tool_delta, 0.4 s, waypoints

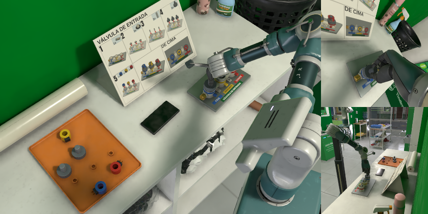R 202 1122 940, 1 100 -2, 12 2 99, 5, tips 11 32 124, 18 60 125, 7 44 72, -10 42 64, -22 41 57. Base. Camera 2127, 0 81 58, 100 -1 0

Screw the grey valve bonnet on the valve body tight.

R500499500500500500506t506495500i497506500m500500500r500500500l500500500 B500500500
